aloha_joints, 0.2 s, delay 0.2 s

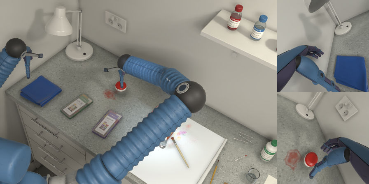R joints -27 127 14 108 81 -37 59, 718 -512 112, -1 0 -100, 99 -17 -1, 86, tips 15 -9 141, 23 92 142, 6 92 142, -10 93 137. L joints 67 6 -38 99 23 -116 44, 762 -41 203, 0 0 -100, -100 0 0, 116, tips 15 27 139, 23 -111 142, 6 -111 142, -11 -112 137. Torso joints 351. Camera -498 -290 1410, 64 -17 -75, -17 -98 8
[1.165, 0.102, -0.671, 1.726, 0.405, -2.020, 0.770, 1.00, 0.015, 0.027, 0.139, 0.023, -0.111, 0.142, 0.006, -0.111, 0.142, -0.011, -0.112, 0.137, -0.473, 2.209, 0.238, 1.881, 1.413, -0.642, 1.030, 0.74, 0.015, -0.009, 0.141, 0.023, 0.092, 0.142, 0.006, 0.092, 0.142, -0.010, 0.093, 0.137, 0.351]

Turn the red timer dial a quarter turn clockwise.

[1.165, 0.103, -0.670, 1.728, 0.405, -2.021, 0.770, 1.00, 0.015, 0.027, 0.139, 0.023, -0.111, 0.142, 0.006, -0.111, 0.142, -0.011, -0.112, 0.137, -0.513, 2.217, 0.248, 1.874, 1.374, -0.621, 1.077, 0.74, 0.015, -0.009, 0.141, 0.023, 0.092, 0.142, 0.006, 0.091, 0.142, -0.010, 0.093, 0.137, 0.351]
